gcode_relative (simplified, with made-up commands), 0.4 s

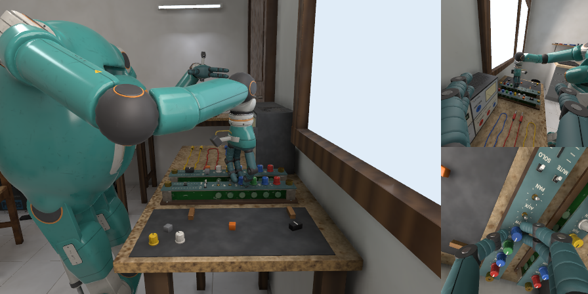R 472 -153 59, 2 6 -100, -50 87 4, 19, tips 0 -18 145, 12 17 146, -12 18 147. L 368 293 339, 29 -96 -7, -96 -29 4, 126, tips 0 75 145, 12 -74 147, -12 -74 147. Base. Camera 425 -809 314, -1 97 -25, 100 1 -2

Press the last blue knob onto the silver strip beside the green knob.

T1 G91 G1 X0.4 Y0.6 Z2.0 A-1.3 B0.7 C-3.5 S19.5
